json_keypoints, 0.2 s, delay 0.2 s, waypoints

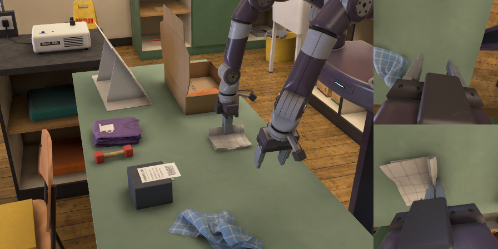R 427 -173 23, 0 -1 -100, 1 -100 1, 6. L 443 231 142, 0 -37 -93, -100 1 -1, 60. Base. Camera 917 1208 815, -21 -86 -47, -97 24 -1
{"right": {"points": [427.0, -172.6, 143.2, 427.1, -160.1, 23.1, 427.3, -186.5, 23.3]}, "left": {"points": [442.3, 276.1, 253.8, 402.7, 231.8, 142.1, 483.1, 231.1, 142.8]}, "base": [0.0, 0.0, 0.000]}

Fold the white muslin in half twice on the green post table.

{"right": {"points": [425.0, -169.1, 165.9, 425.2, -157.6, 45.8, 425.4, -181.7, 45.9]}, "left": {"points": [442.5, 274.5, 254.1, 402.9, 231.7, 141.8, 483.3, 231.0, 142.5]}, "base": [0.0, 0.1, 0.000]}
